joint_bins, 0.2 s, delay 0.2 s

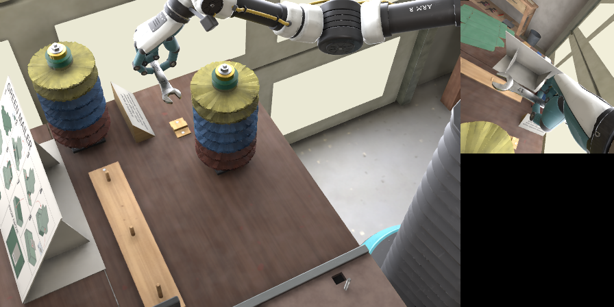R joints 55 41 60 36 -78 -9, 592 -575 323, 8 4 -100, 98 -18 7, 4, tips 18 33 106, 18 60 108, 7 45 63, -10 43 56, -22 42 51. Torso joints 392. Base. Camera 959 256 1242, -33 -49 -81, -83 56 0

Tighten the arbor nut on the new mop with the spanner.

128 128 128 128 128 128 0 128 128 128 128 128 128 128 128 128 128 128 128 128 128 128 128 123 130 119
